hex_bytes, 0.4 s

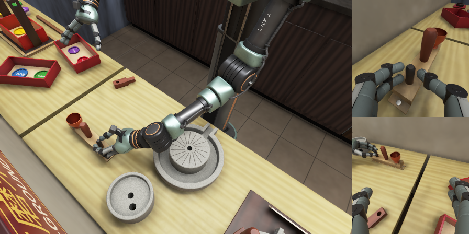R -360 510 717, -21 57 -79, -97 0 25, 126, tips 0 -75 146, 12 74 147, -12 74 147. L -238 648 346, -87 47 15, 17 0 98, 21, tips 0 20 146, 12 -18 147, -12 -18 147. Base. Camera 1491, 3 81 58, 100 -4 0

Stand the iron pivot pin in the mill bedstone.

8008008008008008000008008008008008008008008008007F9803812800800800FFF8007C6800800848801800836800800800800
